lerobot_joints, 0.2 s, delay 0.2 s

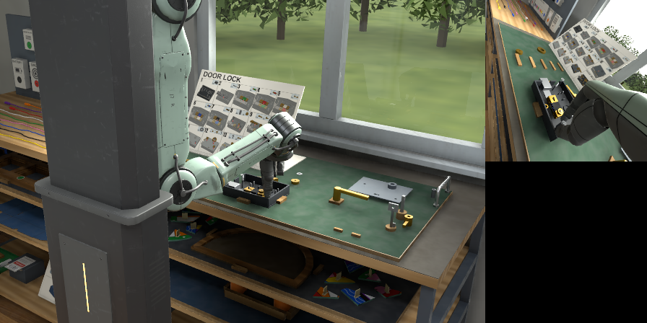R joints 18 -7 113 33 -82 -53, 489 -3 63, 5 4 -100, 79 61 6, 4, tips 21 38 149, 22 67 152, 8 54 75, -13 51 67. Torso joints 767. Base. Camera -800 -758 735, 78 51 -37, 55 -83 1
{"j1.pos": 18.1, "j2.pos": -6.6, "j3.pos": 113.3, "j4.pos": 32.8, "j5.pos": -82.2, "j6.pos": -52.9, "grip.pos": 4, "thumb_x.pos": 21.4, "thumb_y.pos": 37.5, "thumb_z.pos": 149.5, "index_x.pos": 21.8, "index_y.pos": 67.5, "index_z.pos": 151.7, "middle_x.pos": 8.3, "middle_y.pos": 53.9, "middle_z.pos": 75.4, "ring_x.pos": -13.4, "ring_y.pos": 51.3, "ring_z.pos": 67.1, "t1.pos": 767.0, "forward.pos": 0.0, "left.pos": 0.0, "turn_left.pos": 0.0}

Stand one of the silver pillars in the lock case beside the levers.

{"j1.pos": 18.1, "j2.pos": -6.6, "j3.pos": 113.2, "j4.pos": 32.9, "j5.pos": -82.1, "j6.pos": -52.9, "grip.pos": 10, "thumb_x.pos": 19.2, "thumb_y.pos": 34.2, "thumb_z.pos": 148.8, "index_x.pos": 21.3, "index_y.pos": 76.2, "index_z.pos": 150.3, "middle_x.pos": 8.3, "middle_y.pos": 49.9, "middle_z.pos": 85.2, "ring_x.pos": -13.3, "ring_y.pos": 48.5, "ring_z.pos": 78.7, "t1.pos": 767.0, "forward.pos": 0.0, "left.pos": 0.0, "turn_left.pos": 0.0}
